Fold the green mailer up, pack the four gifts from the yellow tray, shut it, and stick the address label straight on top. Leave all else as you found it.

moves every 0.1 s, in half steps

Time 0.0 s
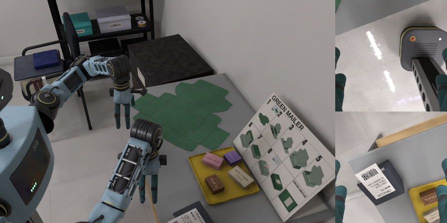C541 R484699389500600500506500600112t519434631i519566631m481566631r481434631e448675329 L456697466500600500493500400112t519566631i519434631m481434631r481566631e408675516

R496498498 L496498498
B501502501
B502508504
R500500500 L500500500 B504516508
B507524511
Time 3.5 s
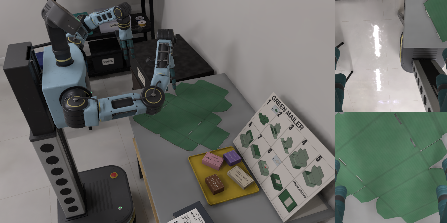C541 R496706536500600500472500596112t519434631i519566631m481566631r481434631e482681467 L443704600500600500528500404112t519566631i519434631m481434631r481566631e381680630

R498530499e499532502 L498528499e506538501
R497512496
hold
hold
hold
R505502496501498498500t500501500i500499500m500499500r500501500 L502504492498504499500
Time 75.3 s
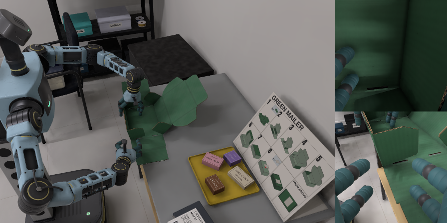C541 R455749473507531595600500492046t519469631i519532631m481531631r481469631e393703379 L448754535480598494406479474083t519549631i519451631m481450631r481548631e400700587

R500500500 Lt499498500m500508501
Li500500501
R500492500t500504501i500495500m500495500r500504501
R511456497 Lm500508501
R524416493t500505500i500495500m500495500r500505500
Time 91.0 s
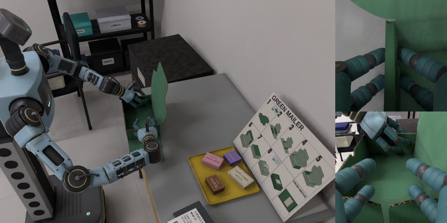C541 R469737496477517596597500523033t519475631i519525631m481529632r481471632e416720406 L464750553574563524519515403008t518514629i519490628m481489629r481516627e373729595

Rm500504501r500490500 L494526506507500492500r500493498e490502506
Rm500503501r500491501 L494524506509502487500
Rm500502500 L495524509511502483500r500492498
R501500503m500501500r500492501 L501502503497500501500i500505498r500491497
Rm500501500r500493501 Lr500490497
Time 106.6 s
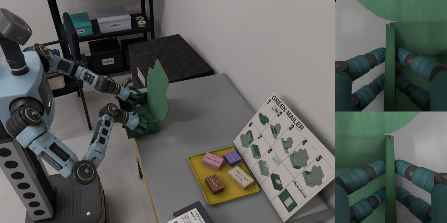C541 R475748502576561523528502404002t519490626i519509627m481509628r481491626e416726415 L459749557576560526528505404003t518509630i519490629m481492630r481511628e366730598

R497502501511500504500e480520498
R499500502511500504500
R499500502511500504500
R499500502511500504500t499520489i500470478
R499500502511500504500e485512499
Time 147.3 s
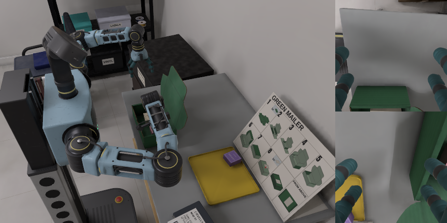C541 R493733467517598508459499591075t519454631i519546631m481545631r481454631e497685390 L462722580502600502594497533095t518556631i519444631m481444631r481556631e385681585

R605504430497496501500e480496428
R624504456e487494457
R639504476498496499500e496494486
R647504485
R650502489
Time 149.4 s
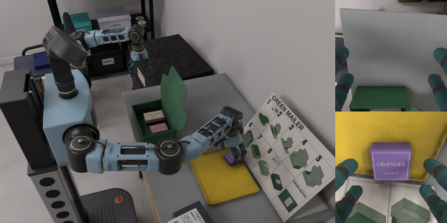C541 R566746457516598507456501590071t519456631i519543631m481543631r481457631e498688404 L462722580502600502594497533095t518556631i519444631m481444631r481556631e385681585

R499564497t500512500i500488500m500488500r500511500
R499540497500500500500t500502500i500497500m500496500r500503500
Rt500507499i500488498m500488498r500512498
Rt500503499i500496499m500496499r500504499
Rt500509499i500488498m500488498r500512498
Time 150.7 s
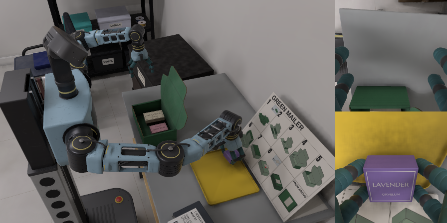C541 R565747457516598508456500590050t519467631i519533631m481532631r481467631e498690404 L462722580502600502594497533095t518556631i519444631m481444631r481556631e385681585

R428426497
R395450495500502500500e492480416
R371468493e486486413
R355480494501502503500e485488423
R351482493500502504500
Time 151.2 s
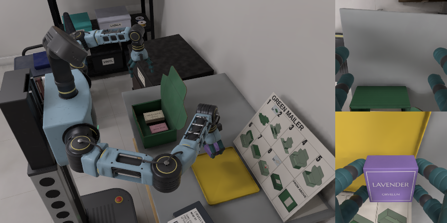C541 R540738457518598508457501590049t519467631i519533631m481532631r481467631e496686386 L462722580502600502594497533095t518556631i519444631m481444631r481556631e385681585

R350482495500502504500
R351484493500502504500
R352484496500504504500
R355484498
R363486512
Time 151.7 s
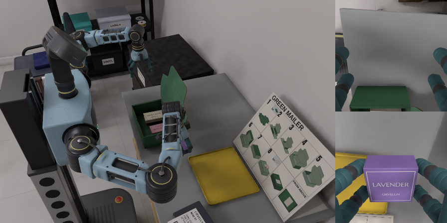C541 R508734457517598507460500591049t519467631i519533631m481532631r481467631e493685377 L462722580502600502594497533095t518556631i519444631m481444631r481556631e385681585

R378488531501504503500e513492535
R398490561501506503500
R418494587499506502500
R436496613499506502500
R448498629501508503500
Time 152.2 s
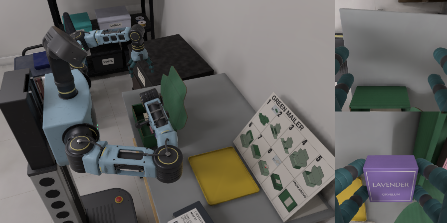C541 R489733474517598506464501593049t519467631i519533631m481532631r481467631e497684393 L462722580502600502594497533095t518556631i519444631m481444631r481556631e385681585

R454498637502508501500
R458502634502508501500
R469516615503506499500e479502621
R479534591e478510590
R497556555504502500500e485522549
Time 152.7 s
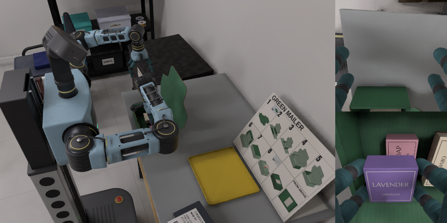C541 R483737500517599504468501595049t519467631i519533631m481532631r481467631e495684422 L462722580502600502594497533095t518556631i519444631m481444631r481556631e385681585

R510568528e491532520
R511564508e496526507
R506550501503500499500e498524499
R501528498e499516497
R499512497e499504502
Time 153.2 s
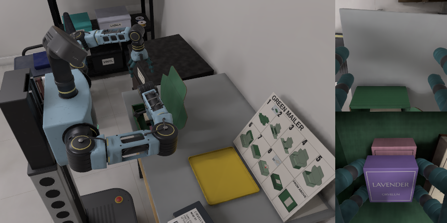C541 R484748502516598505469500595049t519467631i519533631m481532631r481467631e494690425 L462722580502600502594497533095t518556631i519444631m481444631r481556631e385681585

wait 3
Rt500506499i500490498m500490498r500510498
Rt500500501i500501500m500499500r500499500
Rt500498500i500502500m500502500r500498500
Rt500496500i500504500m500504500r500496500
Rt500494500i500506500m500507500r500494500
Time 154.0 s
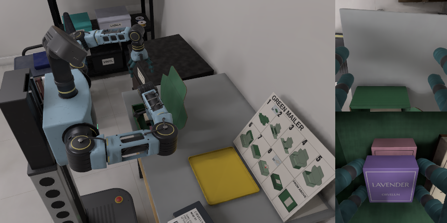C541 R484748502517598505469500595055t519464631i519535631m481535631r481464631e494689425 L462722580502600502594497533095t518556631i519444631m481444631r481556631e385681585

Rt500494500i500507500m500507500r500494500
Rt500497500i500504500m500504500r500497500
hold
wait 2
R496488498
R493466496
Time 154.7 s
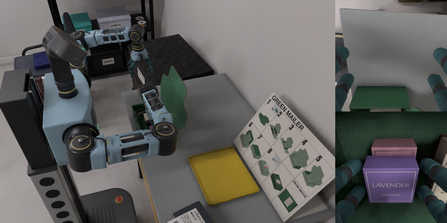C541 R484748502517598505469500595065t519459631i519540631m481540631r481459631e494689425 L462722580502600502594497533095t518556631i519444631m481444631r481556631e385681585

R485438490t500512500i500488500m500488500r500512500
R475410479
R465392465t500512500i500488500m500488500r500512500
R455388448t500511500i500488500m500488500r500512500
R450390438t500503499i500496499m500496499r500504499e506446472
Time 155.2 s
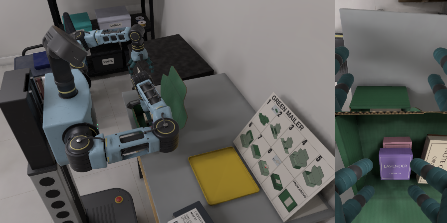C541 R478729497517598506469499595038t519473631i519528631m481527631r481472631e495682422 L462722580502600502594497533095t518556631i519444631m481444631r481556631e385681585

R448392433t500507499i500489498m500489498r500511498e503426465
R457414442t500501500i500499500m500498500r500501500e499432472
R472448464t500506499i500492498m500492498r500508498e498462487
Rt500501501i500500501m500500501r500500501e499488497
Rt500504499i500494499m500494499r500506499
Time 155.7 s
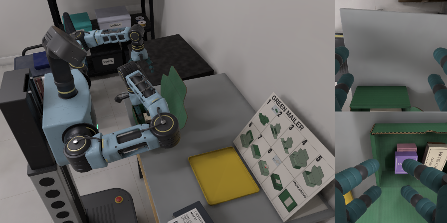C541 R471713487517598506469499595023t519480630i519520630m481519630r481480630e496671417 L462722580502600502594497533095t518556631i519444631m481444631r481556631e385681585

R499500497t500499501i500502501m500502501r500497501
Rr500499501
B500504501
Ri500501501r500499501 B499514503
B498528505
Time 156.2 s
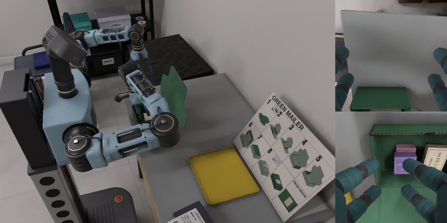C541 R470713489516598506469499595026t519479631i519521631m481520631r481479631e495671420 L461721582502600502594497533095t518556631i519444631m481444631r481556631e384681587

B497540508
B496546509
B496545509
B497538507
B498526505
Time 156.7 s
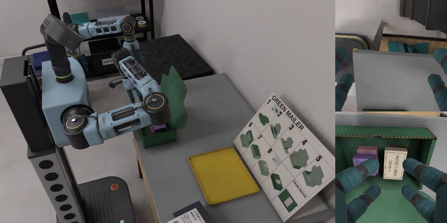C541 R460713514517598506466501594026t519479631i519521631m481521631r481479631e488671444 L448722607503600501593497536095t518556631i519444631m481444631r481556631e372681607

hold
hold
hold
hold
hold
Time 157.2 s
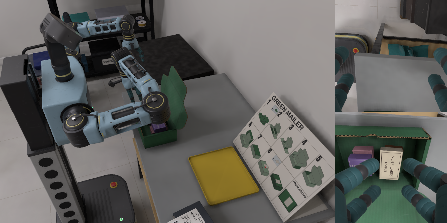C541 R460713515516598506465500594026t519479631i519521631m481521631r481479631e487671446 L447721607502600502593497536095t518556631i519444631m481444631r481556631e371681610

hold
hold
hold
hold
R498494499 L498494499
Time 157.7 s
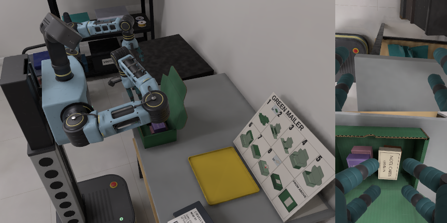C541 R459713516516598506465500594026t519479631i519521631m481521631r481479631e487671446 L447722608502600502593497536095t518556631i519444631m481444631r481556631e371681610

R498484499e499484502 L498484499e500486500
R498470499e499472502 L498470499e502470501
R497458496e500458500 L499456497e502456501
R497448496e499450502 L497446496e502452501
R499438497e499446502 L497436496e504452500
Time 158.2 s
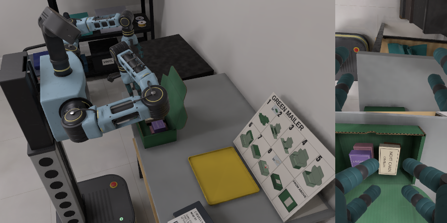C541 R459706516516598506465500594026t519479631i519521631m481521631r481479631e487664447 L447715608502600502593497536095t518556631i519444631m481444631r481556631e371675610

R499440497e499448502 L499440497e504452500
R499446497e499450502 L499446497e504452500
R499450497e499450502 L499450497e502452501
R499452497e500452500 L499450497e502452501
R499450497e499452502 L499448497e502452501
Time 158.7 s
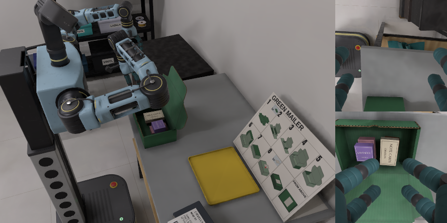C541 R459694516516598506465500594026t519479631i519521631m481521631r481479631e487653447 L447703608502600502593497536095t518556631i519444631m481444631r481556631e371664610

R497452496e499452502 L499450497e502452501
R497452496e499452502 L499452497e500452500
R499450497e499452502 L499450497e502452501
R499452497e499452502 L497450496e500452500
R499450497e499452502 L497450496e502452501
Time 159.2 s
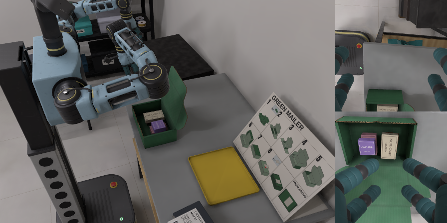C541 R459683516516598506465500594026t519479631i519521631m481521631r481479631e487642447 L447692608502600502593497536095t518556631i519444631m481444631r481556631e371653610

R497452496e499452502 L497452496e500452500
R497452496e499452502 L498452499e502452501
R499454497e499452502 L498452499e502452501
R499452497e499452502 L499450497e502452501
R499450497e499452502 L499450497e502452501
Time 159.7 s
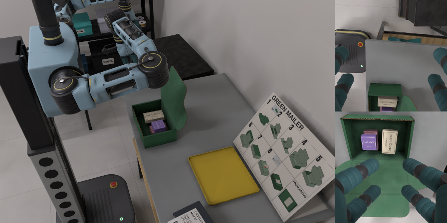C541 R459673516516598506465500594026t519479631i519521631m481521631r481479631e487632447 L447682608502600502593497536095t518556631i519444631m481444631r481556631e371642610

R497450496e499452502 L499450497e502452501
R497452496e499452502 L497450496e502452501
R499456497e499454502 L497454496e502452501
R499464497e502458501 L497462496e500454500
R499476497e502472501 L499474497e500466500
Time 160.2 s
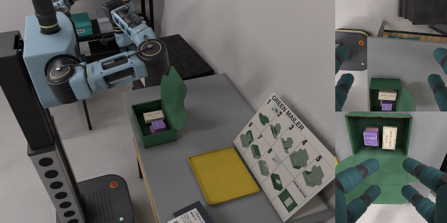C541 R459663516516598506465500594026t519479631i519521631m481521631r481479631e487621446 L447672608502600502593497536095t518556631i519444631m481444631r481556631e371632610

hold
hold
hold
R544504490498466512500 L524514461486502508500
R589510483495430525500 L551530423474504518500
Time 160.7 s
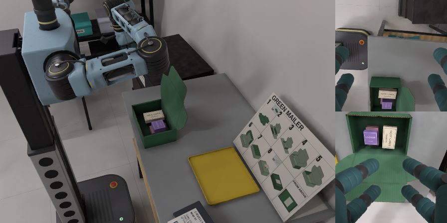C541 R461662516514599506461500592026t519479631i519521631m481521631r481479631e488620445 L448671607501600500593499536095t518556631i519444631m481444631r481556631e372630610

R628520475499404531500 L573540392468506526500e624554507
R639528471505398532500 L581544385471506528500e633556495
R639536471517398528500 L578544383476506530500e636554481
R631542474526400523500 L572544385484506530500e638536469
R626548474537402516500 L571542384493506530500e640514456
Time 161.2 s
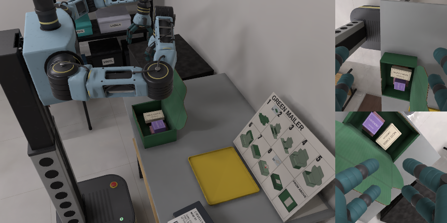C541 R490668511484598512411480540026t519479631i519521631m481521631r481479631e490633430 L464681582479596480592527530095t518556631i519444631m481444631r481556631e401640608

R626554474544406511500 L571542384502506530500e643490444
R625560473548414504500 L573542383509506530500e642478428
R617560473547424498500 L571540391512504527500e630476416
R579542482535450494500 L549528424509502516500e591482434
R537520491519474494500 L523512462
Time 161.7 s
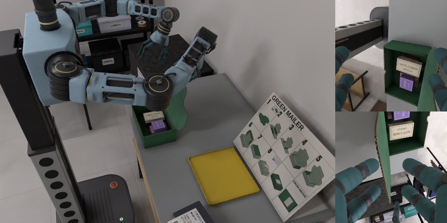C541 R514679506467591526407472477026t519479631i519521631m481521631r481479631e489641429 L478689560458589484585545527095t518556631i519444631m481444631r481556631e430638593

L501502489503500499500
L493498501
hold
hold
hold
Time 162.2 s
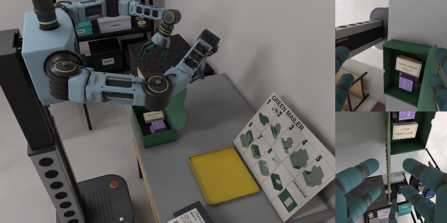C541 R516681506467590529408476469026t519479631i519521631m481521631r481479631e489641429 L479690558457589486584546528095t518556631i519444631m481444631r481556631e431637592

L501500498
R498500499 L500500500
hold
L498498499
R498498499
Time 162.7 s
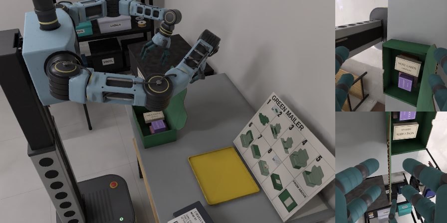C541 R517681506467590529408476470026t519479631i519521631m481521631r481479631e489641429 L480690558457589486585546528095t518556631i519444631m481444631r481556631e432637592

hold
R498498499
R492512502t500503499i500496499m500497499r500504499
R483536506499502502500t500507498i500489497m500490498r500511497
R475556512t500505500i500495500m500496500r500505500
R473566512t500503501i500496501m500497501r500503501
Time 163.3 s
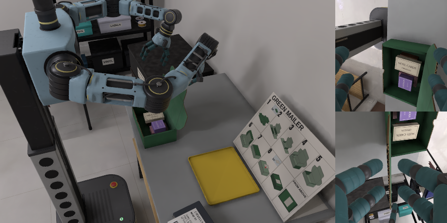C541 R515686507466590528408475470014t519484630i519514630m481515630r481485630e489644429 L480690558457589486585545528095t518556631i519444631m481444631r481556631e432637592

R476556510t500503501i500498501m500498501r500502501
R485532506t500504501i500496501m500497501r500504501
R492512502t500505500i500495500m500496500r500505500
Rt500505500i500495500m500496500r500505500
Rt500506500i500494500m500495500r500505500
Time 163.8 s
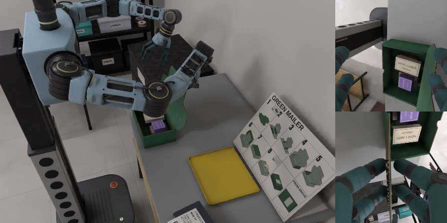C541 R512694509466590528408475470004t519489631i519510631m481512631r481489631e488648429 L480690558457589486585546528095t518556631i519444631m481444631r481556631e432637592

Rt500506500i500495500r500505500
R496498498t500503500i500498500m500495500r500505500
R495498497501500498500t500500499i500500499m500495500r500501500
R485498494505500482500t500513493i500481490m500483491r500517491
R468496487513502459500t500524486i500466477m500469479r500532478
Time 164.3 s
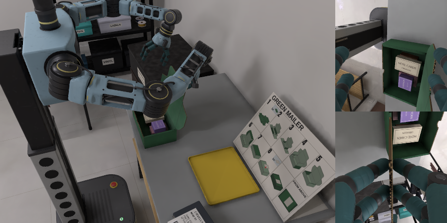C541 R512694509469590529407478470000t519493631i519508631m481508631r481493632e488648427 L480690558457589486584546528095t518556631i519444631m481444631r481556631e432637592

R451496482519500440500t500531478i500457463m500460465r500541463e485500394
R439496478522500430500t500530479i500458464m500462467r500541464
R437502477524498427500
R439508478524498427500t500528480
R443514480524498427500m500463468
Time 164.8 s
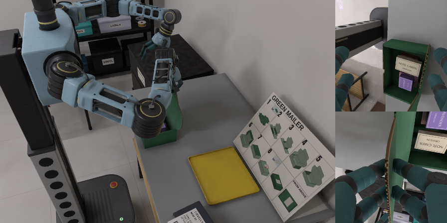C541 R501693505517589543409531472000t519495630i519507631m481505630r481493631e483648405 L480690558457589486585545528095t518556631i519444631m481444631r481556631e432637592

R444522481524498427500
R446526482524498427500i500459465m500464470
R450532484524498427500
R453536486524498427500t500529479m500463468
R458540486524500427500
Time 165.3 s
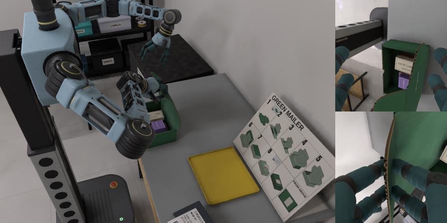C541 R491696502558557558441579481000t519494630i519506631m481505629r481493631e473659395 L480690557457589486585545528095t518556631i519444631m481444631r481556631e432637592

R459542487523500426500 L503502486
R461544488523500426500 L510504462
R466538491519500437500 L520506426
R478526495 L530510391499502502500
R489514499504500484500 L534514372t500499500i500501500m500501500r500499500e559508421
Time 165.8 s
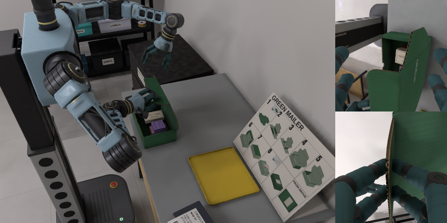C541 R484702500576515563485599495000t519494630i519506631m481505629r481493631e463672395 L483691547456589486584546528095t518556631i519444631m481444631r481556631e437639586

L533520370
L519530392
L497544427498500499500
L477558462
L467566482
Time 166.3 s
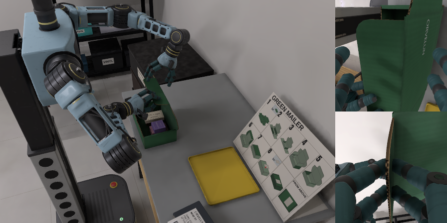C541 R484703499576513564487599496000t519494630i519506631m481505629r481493631e463672395 L486699526455588486584547527093t518555631i519445631m481445631r481555631e445643573

R499506502501500494500 L468560492t500496501i500503501m500504501r500497501
R499512502504500484500 L480542496t500493501i500509501m500510501r500491501
R499518502507500474500 L491524500t500496501i500504501m500505501r500496501
R501520503509500466500 L497514501t500494500i500511501m500511501r500492500
R501522503511500463500 L503508504t500493500i500513501m500513501r500491500
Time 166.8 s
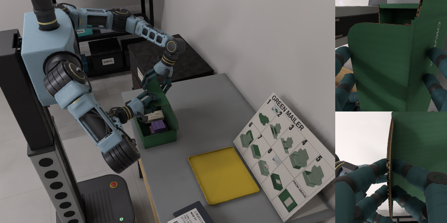C541 R484704499577500564500600500000t519494630i519506631m481505630r481493631e462675397 L482708524455588486584547527085t518549632i519448632m481448632r481549632e443648574

R501524503511500463500e499526536 L504504505t500493500i500514501m500514501r500489500
R499522502511502463500 L506502506t500493500i500514500m500514500r500488500
R499520502510502465500 L504502505t500493500
R501518503508500468500 L504502502i500506499m500507499r500494499
R504518502509500471500 L502502501t500494499i500506499m500507499r500493499
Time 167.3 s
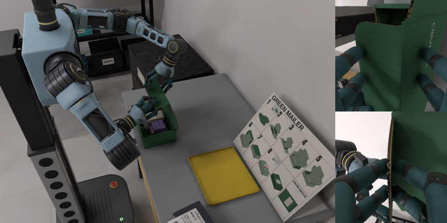C541 R484708500573473563527596509000t519494630i519506631m481505630r481493631e461680404 L483709525456588486584547527062t518540632i519462632m481462632r481540632e443648573

R505516503509500471500 L502502501t500496499m500504499
R505516503509500471500 L501502503t500500499i500499500m500499500r500499500
R507516504509502471500 L501502503t500503500i500496500m500495500r500502500
R507516504509502471500 L502502501i500495500m500494500r500503500
R505512503506502476500
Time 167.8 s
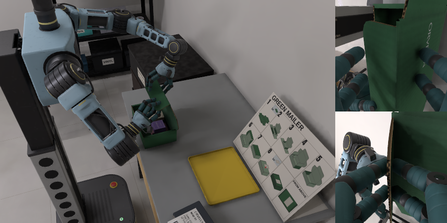C541 R485710500566455560546587516000t519494630i519506631m481505630r481493631e460685412 L484709525455588486584547527061t518539631i519462632m481463631r481538631e444648572

hold
L499500502t500501500
hold
R499502502
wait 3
L496498503
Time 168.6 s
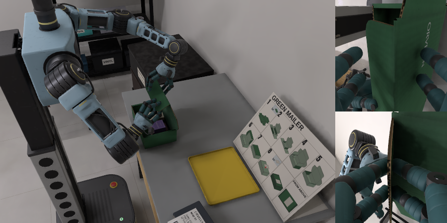C541 R485711500562448559553583517000t519494630i519506631m481505630r481493631e459686415 L484710525455588486584547527065t518541631i519460631m481460631r481540631e444648572

L494498503
hold
hold
hold
L500502500502500496500t500495500i500504500m500505500r500496500e503492499
L500504500502500492500
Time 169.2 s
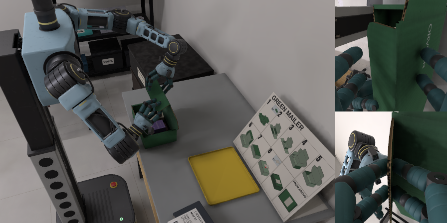C541 R485711500562448559553583517000t519494630i519506631m481505630r481493631e459686415 L484710525456589486584546527064t518540631i519460631m481460631r481540631e444648573

L500504500503500490500t500495500i500504500m500505500r500496500
L499506502503500490500t500495500i500505500m500505500r500495500
L499506502503500490500t500497500m500505500
Rt500523486i500466476m500469477r500533476 L499506502503500490500t500487498i500520496m500520496r500480496
Rt500508496i500487494m500488494r500513494 L500502500502500492500t500495500i500508499m500508499r500492499
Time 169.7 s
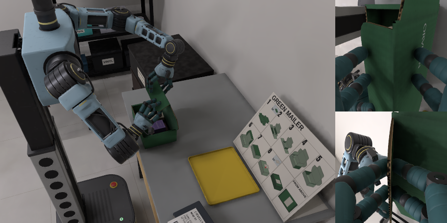C541 R486711500562448559553583517000t519494630i519506631m481505630r481493631e459686415 L484711525463592488588539528047t518532631i519468631m481469631r481532631e443647575

R500502500t500499500i500501500m500501500r500499500 Lt500501500i500499500m500499500r500501500
Rt500497500i500503500m500502500r500496500 L497500501m500497500
R496500498t500495500i500505500m500504500r500495500 Lt500503500i500497500m500497500
R496500498t500489500i500512500m500512500r500489500
R493502496t500492500i500507500m500508501r500492500 Lt500500501
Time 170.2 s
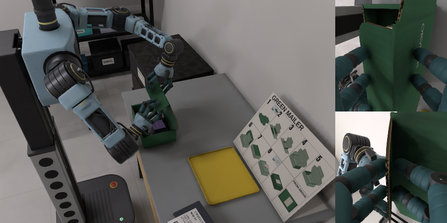C541 R485712500562448559553583517008t519488631i519512631m481511630r481487631e459686415 L484711526464593488588537528050t518533631i519466631m481466631r481533631e442647576

R478516481t500491500i500509499m500510500r500490499 Lm500500501
R460530460i500505500m500506500r500495500 L500502500501500498500m500500501r500499500
R457528433498498508500t500495500i500506500m500506500r500495500 L498504499502500492500t500494499i500510499m500510499r500490499
R463514409494498519500e497474427 L498504499505500487500
R482492383489500533500 L499506502505500482500
